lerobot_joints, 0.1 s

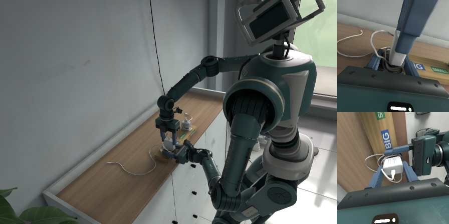R joints 86 -11 -110 63 95 -70 -17, 448 118 93, 0 2 -100, -100 -1 0, 53. L joints 2 26 -54 99 -73 -53 -81, 456 122 38, 99 0 -12, 0 -100 0, 56. Torso joints 401. Base. Camera -104 895 809, 49 -71 -50, -84 -53 -8
{"right_j1.pos": 85.7, "right_j2.pos": -10.5, "right_j3.pos": -109.7, "right_j4.pos": 63.3, "right_j5.pos": 95.3, "right_j6.pos": -70.2, "right_j7.pos": -17.1, "right_grip.pos": 48, "left_j1.pos": 1.8, "left_j2.pos": 26.2, "left_j3.pos": -54.0, "left_j4.pos": 99.0, "left_j5.pos": -72.8, "left_j6.pos": -52.7, "left_j7.pos": -81.5, "left_grip.pos": 51, "t1.pos": 400.6, "forward.pos": 0.0, "left.pos": 0.0, "turn_left.pos": 0.0}

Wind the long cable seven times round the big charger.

{"right_j1.pos": 85.7, "right_j2.pos": -10.8, "right_j3.pos": -109.7, "right_j4.pos": 64.0, "right_j5.pos": 95.2, "right_j6.pos": -70.2, "right_j7.pos": -16.2, "right_grip.pos": 40, "left_j1.pos": 1.8, "left_j2.pos": 26.2, "left_j3.pos": -54.0, "left_j4.pos": 99.0, "left_j5.pos": -72.8, "left_j6.pos": -52.7, "left_j7.pos": -81.5, "left_grip.pos": 51, "t1.pos": 400.6, "forward.pos": 0.0, "left.pos": 0.0, "turn_left.pos": 0.0}
